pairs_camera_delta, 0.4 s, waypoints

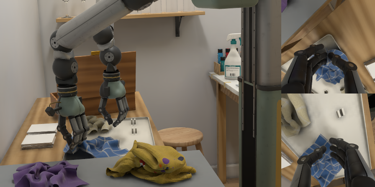R -96 96 1597, 4 98 22, 95 3 -30, 8, tips 0 -13 145, 23 12 147, 0 12 147, -23 12 147. L -214 148 1393, 6 98 21, -81 -8 58, 0, tips 0 8 144, 23 -20 147, 0 -9 146, -23 -10 147. Base. Camera 511, -5 -98 -22

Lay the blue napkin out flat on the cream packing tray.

R: position x=-11 y=+8 z=+0 rotation rx=-0.7 ry=-15.3 rz=-3.5 grip=+1 thumb thumb_x=+0 thumb_y=+0 thumb_z=+0 index index_x=+0 index_y=+0 index_z=+0 middle middle_x=+0 middle_y=+0 middle_z=+0 ring ring_x=+0 ring_y=+0 ring_z=+0 | L: position x=+0 y=+0 z=+0 thumb thumb_x=+0 thumb_y=-2 thumb_z=-1 index index_x=+0 index_y=+0 index_z=+0 middle middle_x=+0 middle_y=+5 middle_z=-1 ring ring_x=+0 ring_y=+0 ring_z=+0 | base forward=+0 left=+0 turn_left=+0.0
